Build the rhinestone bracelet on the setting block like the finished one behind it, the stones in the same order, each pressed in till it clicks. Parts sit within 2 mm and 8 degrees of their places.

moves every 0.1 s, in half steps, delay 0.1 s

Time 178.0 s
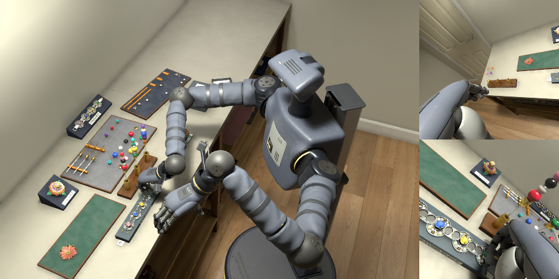C544 R445851536496600501407496537000t518540605i520551606m506543571r490540563l479539557e475792606 L482764444500600500596500528096t515512623i521394624m504394625r487393622l472396602e562762417

Rm500500497r500500497l500500498
Rm500500497r500500497l500501498
Rm500500497r500500497l501501498
Rl500500498
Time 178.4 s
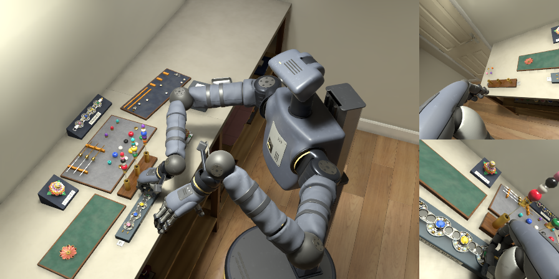C544 R445851536496600501407496537000t518540605i520550606m506543567r490540560l479540554e475793606 L482764444500600500596500528096t515512623i521394624m504394625r487393622l472396602e562762417

R501504502t502510494i502492494m500500501r500500501l501500500e499494498
R501490502t501499500i500503499m500499503l501499503e498486501
R503474505t500492501i498511501m500500507r499501505l500499506e498482505
R506458513t500490502i499511501
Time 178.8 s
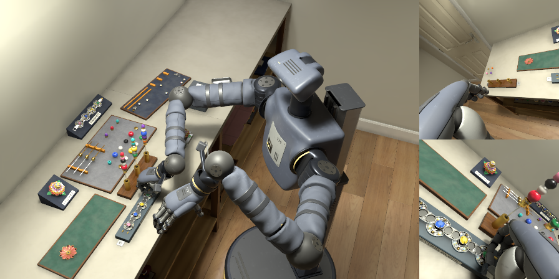C544 R445850536497600501407497537000t518540605i519553606m507543569r490540560l479539555e475791606 L482764443500600500596500528096t515512623i521394624m504394625r487393622l472396602e562762417

R515442526500496500500m500501504r500500504
R522430540500492500500t500497500r500500502
R525422557500490500500r500500502
R530422566499488498500e514454578
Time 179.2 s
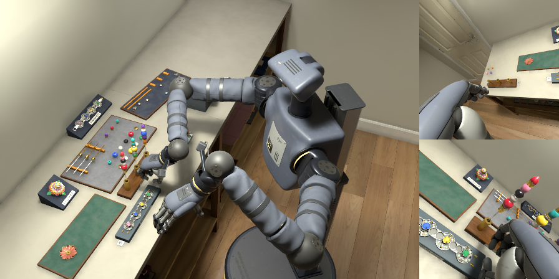C544 R449836543496600501406496533006t518531607i518562607m507544574r490540565l479539559e475786613 L482764443500600500596500528096t515512623i521394624m504394625r487393622l472396602e563761417

R531426572500486500500
R532428575502486499500
R530430579502488499500
R526432581500488500500
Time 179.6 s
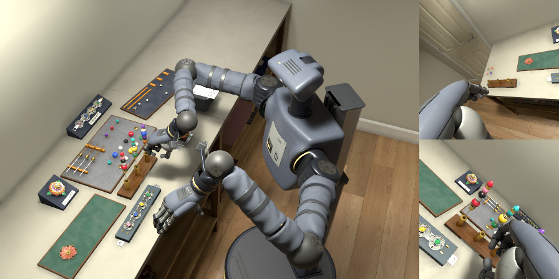C544 R456820559496600501403496524006t518531606i518562607m507544574r490540566l479539559e480777632 L482764443500600500596500528096t515512623i521394624m504394625r487393622l472396602e562762417

R522436585499488498500
R515442590501488497500
R504454596502488499500e575488590
R493464599500488500500
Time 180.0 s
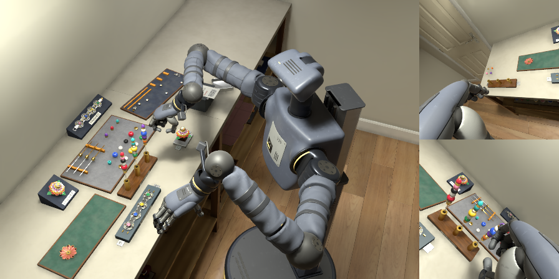C544 R460807578497600500401497514007t518531606i518562607m507544574r490540566l479539559e492773652 L482764444500600500596500528096t515512623i521394624m504394625r487393622l472396602e562762417

R480482601500490500500
R470498603500492500500
R466512603500492500500
R467520601502492499500
